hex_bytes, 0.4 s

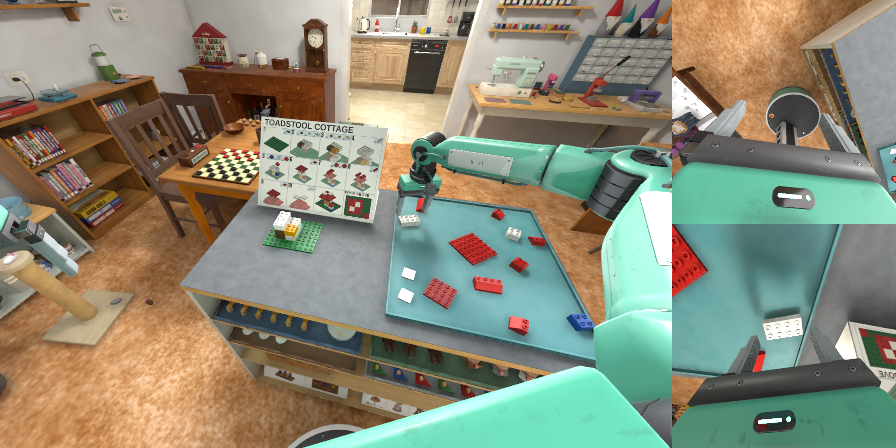R 241 497 597, 0 100 1, -99 0 -13, 75. L -448 296 187, 0 100 -1, 81 0 58, 110. Base. Camera 560, 0 68 73, 100 0 0

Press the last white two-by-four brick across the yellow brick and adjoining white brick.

7F57FF968800800800529800800800800800800000800800800
